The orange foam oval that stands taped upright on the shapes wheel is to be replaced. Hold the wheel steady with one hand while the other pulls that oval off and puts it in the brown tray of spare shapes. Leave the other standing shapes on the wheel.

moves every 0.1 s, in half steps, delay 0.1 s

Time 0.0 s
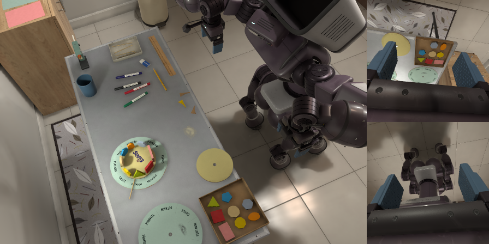C558 R514738485500600500461500592094e472712559 L573742372500600500538500407094e657717360

hold
R497502497 L516498503499506503500e517512505
R492506490498502501500 L541492507498514507500e545524520
R488512485496504501500 L568490512496522514500
R484516480494506500500 L586492514496530518500
R481518475494508500500 L593500511497534520500e607564572
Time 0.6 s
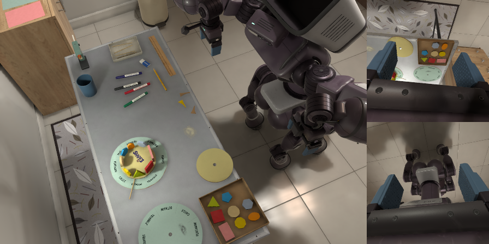C558 R512739483499600498463502593094e471713558 L583740374493600499527501404094e666721364

R479520471492510501500 L594510507497534520500e608556595
R476522468490510501500 L585522501495532521500e598558603
R472524470490510501500 L576532498495532521500e584568604
R471526466490512501500 L562546490495532523500e561588587
R473526465490512501500 L549560483497532522500e540608564
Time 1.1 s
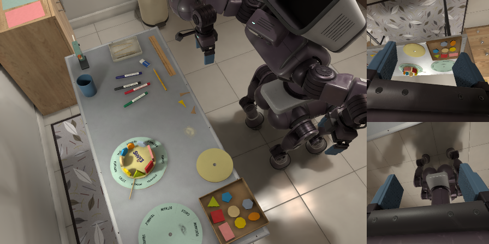C558 R506745476498600490471509595094e470716557 L605745374474596500497499400094e692738387

R473524465489512500500 L529572479497532522500
R473524467489512500500 L508582474497534520500
R473526467488512502500 L479588471495534521500
R473524467488512502500 L458588471494534519500
R473522467488512502500 L437582472492534518500
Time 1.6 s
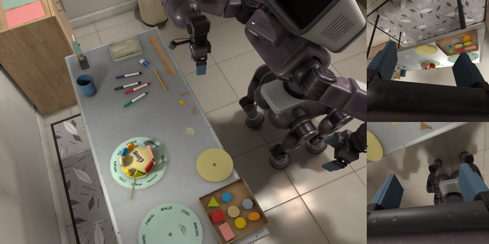C558 R499752467496598481482518597094e468721555 L608765368456589508468493405094e696767397

R473522467487514500500e497510497 L420574473491536516500
R474524469487514500500 L407564478489536512500
R475522471490512501500 L398552483487534511500
R475522471490512501500 L392540488484534510500
R477522470490512501500 L388532491483534510500
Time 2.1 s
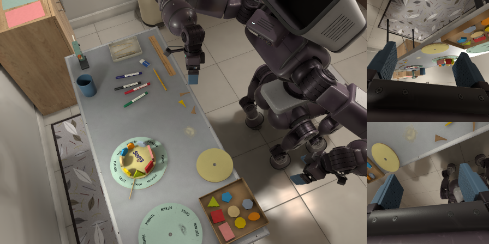C558 R492757459493596472493527596094e467725553 L585782363449584516442479421094e684782384

R477522470487512500500 L387526493483534510500
R475522471487512500500 L386520496482534509460
R475524471488512502500 L385516499481534507460
R477522470488512502500 L383512499481534507460
R477522470490512501500 L384508501482534509500
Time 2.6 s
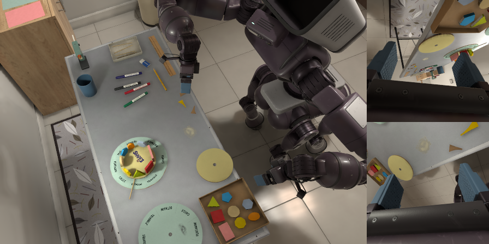C558 R486763451488592463503537593094e466730551 L556789362448583520423464448094e664781364

R475522471489514500500 L382504504482534509460
R475522471487514500500 L383502506479534507460
R475522471488512502500e498514488 L384500507479534507461
R478520474490510501500e499510490 L395498508481530507500
R481516477492510501500 L412496508485524505500
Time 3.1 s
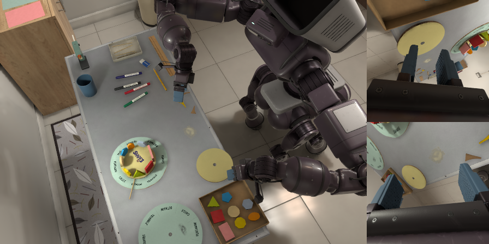C558 R479769443483588456513546588094e465735548 L526791364449583522414453481026e638767347

R484514480492508501500 L423496510487522505500
R488514483494506500460 L433496509489518504500
R489510487496506499460 L449496505492514503500
R492506490496504501460 L465494502494508502500
R493504492496504501460 L469496503494508502500
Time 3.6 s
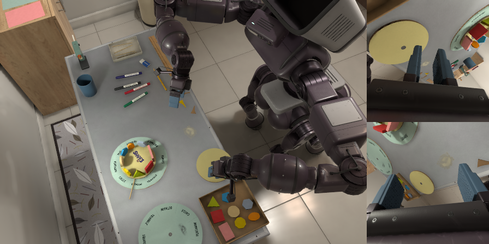C558 R475772439480586452519551584084e464738545 L509790366451584522414449501022e619745342

R493508492496504501460 L467498503494508502500
R493508492496504501460 L466500506496508501500
R495506491497502499460 L468498505494508502500e465558498
R492506490496504499460 L464496506492512501500e458568500
R486512484494506500461 L439496509488518502500e426596507
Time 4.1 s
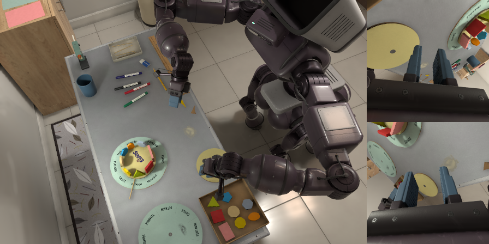C558 R474773436478584450521554582031e464739544 L501789367451584521415448510022e610754341

R479520478492510501500 L414496514484524503500e392600517
R475524471490512501500 L395494521482530502500e373572524
R476522468490512501500 L390486526478532504500
R474524469490512501500 L390484531478534504500
R474526469487512500500 L390486531477534502500
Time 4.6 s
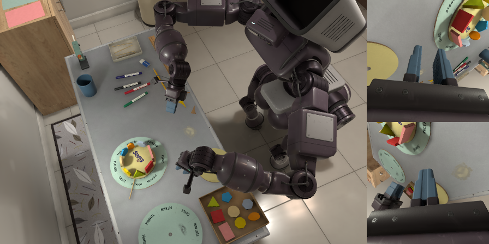C558 R468779430473580447528560575000e464744540 L478788372454587519422450538022e583773346

R474526469487512500500 L393486534475532502500
R474526469490512501500 L395482539475532502500
R476524468490510501500 L401482544475530501500
R476528468490510501500 L405482549472530499500
R475526471490510501500e503518478 L412482557471528497500
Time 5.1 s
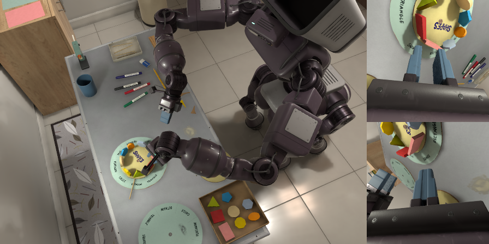C558 R461786421467574442534567566000e464751535 L451784382459590513438462568022e552771359

R479524471492510501500 L418480563471526496500
R481522475494508500500 L426482571468524494500
R484522478 L435486579468522492500
R485520482498502501500 L445502579469518492500
R490516483 L455520576469512492500
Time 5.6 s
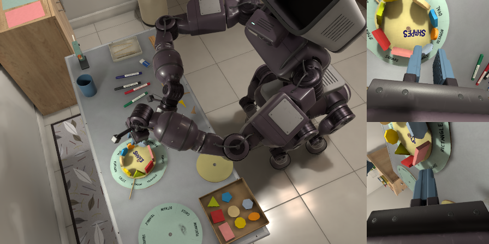C558 R456792415462571441538570560000e465756529 L431780400466594497454486588022e529761379

R491516486 L466538553476508494500
R490514489 L476546528
R495508491 L489536504497500499500
hold
hold
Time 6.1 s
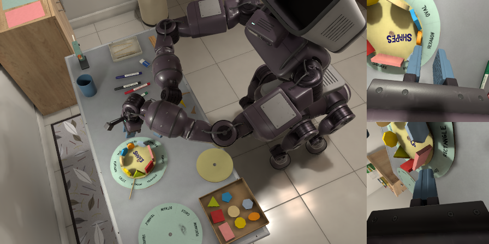C558 R454795412462571441538570560000e466758526 L424788409470594486458500591022e520761392

L500498500
hold
R500502500
hold
R498504494 L501504497
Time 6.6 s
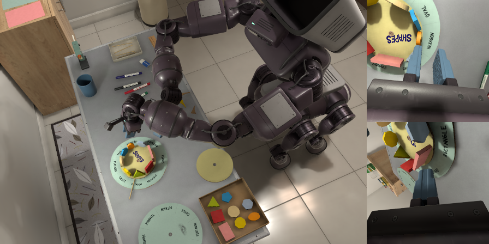C558 R454795412462571440538571560000e466758526 L424788409469594486458500591022e520761392

R491520476 L504520492500498500500
R486538460 L505534485
R482556462 L505542483500498500500
R485560476 L505536483501496502500
R492552490 L504530488
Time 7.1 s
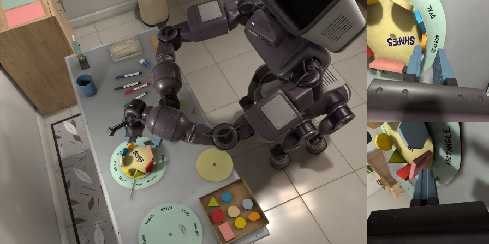C558 R451803405462571441539570560000e468762520 L425795407469594485457500590022e521764391

R499538496 L503520490
R498522501
R500514500498500501500
L500500500
hold
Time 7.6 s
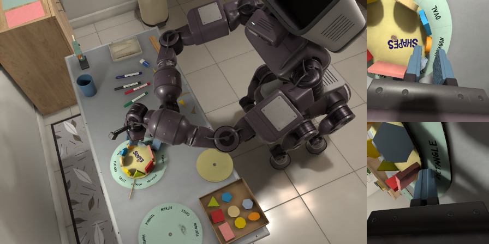C558 R450811404462570440538571559000e469767518 L426798405469594485456499590022e523766389

R500504500
hold
L497504499
R500508500 L496514499
L495524498499502498500
L492528496
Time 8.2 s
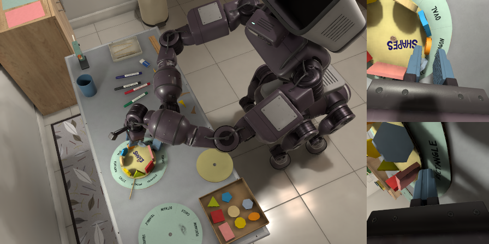C558 R450811404462570440538571559000e469768518 L426799405469594485456499590022e522767390

L492524496498500501478
L493518498
L495512498500500500500
hold
hold
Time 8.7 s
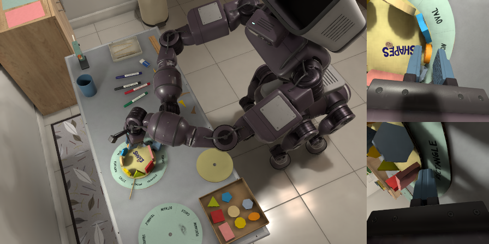C558 R450811404462570440538572559000e469768518 L424805405469594485456500590020e522769392

hold
hold
hold
L500500500
L500496500
